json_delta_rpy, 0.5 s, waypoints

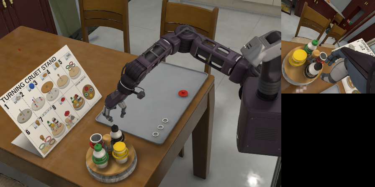R 566 -5 981, 0 0 -100, 88 48 0, 29, tips 13 19 104, 20 61 105, 5 61 105, -9 34 55, -18 33 50. Base. Camera 196 894 1901, 22 -73 -65, -97 -21 -9

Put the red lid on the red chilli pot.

{"arm": {"position": {"x": -58.6, "y": -108.2, "z": -14.3}, "rotation": {"roll": 0.2, "pitch": -0.1, "yaw": 1.6}, "grip": 0.31, "thumb": {"thumb_x": 0.0, "thumb_y": 3.5, "thumb_z": 0.1}, "index": {"index_x": 0.0, "index_y": -1.7, "index_z": 0.0}, "middle": {"middle_x": 0.0, "middle_y": -3.1, "middle_z": 0.3}, "ring": {"ring_x": -0.1, "ring_y": 0.0, "ring_z": 0.3}, "little": {"little_x": 0.3, "little_y": 0.1, "little_z": 0.4}}, "base": {"forward": -0.1, "left": 0.0, "turn_left": 0.0}}
